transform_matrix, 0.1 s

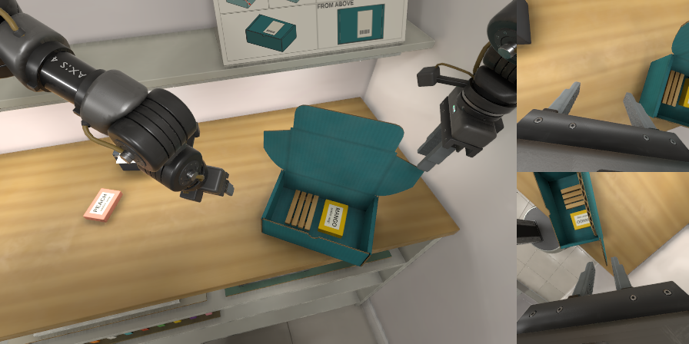R 646 -222 1090, -1 16 -99, 100 2 0, 31. L 510 177 971, 42 4 -91, 11 -99 0, 79. Base. Camera 226 -60 1471, 57 24 -79, 37 -93 -2
right matrix: -0.016 1.000 -0.007 0.646 0.988 0.017 0.156 -0.222 0.156 -0.005 -0.988 1.090; gripper: 0.031
left matrix: 0.900 0.108 0.422 0.510 0.100 -0.994 0.042 0.177 0.424 0.005 -0.906 0.971; gripper: 0.079
base: 0.000 0.000 0.000

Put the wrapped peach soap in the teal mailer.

right matrix: -0.016 1.000 -0.007 0.646 0.988 0.017 0.156 -0.222 0.156 -0.005 -0.988 1.089
left matrix: 0.900 0.123 0.419 0.486 0.112 -0.992 0.050 0.229 0.422 0.002 -0.907 0.966
